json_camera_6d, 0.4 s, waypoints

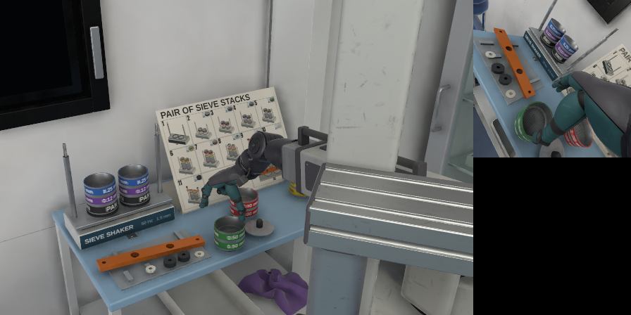R -37 132 1324, -2 89 46, -85 -25 45, 93, tips 15 -10 122, 24 104 119, 6 105 123, -9 32 78, -18 33 70. Base. Camera 814, 2 -89 -45
{"arm": {"position": [-0.037, 0.132, 1.324], "rotation": [-0.520, 0.379, -0.765, -0.854, -0.254, 0.455], "gripper": 0.093, "thumb": [0.015, -0.010, 0.122], "index": [0.024, 0.104, 0.119], "middle": [0.006, 0.105, 0.123], "ring": [-0.009, 0.032, 0.078], "little": [-0.018, 0.033, 0.070]}, "base": [0.000, 0.000, 0.000]}

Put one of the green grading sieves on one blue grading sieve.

{"arm": {"position": [-0.016, 0.149, 1.326], "rotation": [-0.513, 0.381, -0.769, -0.858, -0.246, 0.451], "gripper": 0.093, "thumb": [0.015, -0.010, 0.122], "index": [0.024, 0.104, 0.119], "middle": [0.006, 0.105, 0.123], "ring": [-0.009, 0.031, 0.078], "little": [-0.018, 0.033, 0.070]}, "base": [0.000, 0.000, 0.000]}
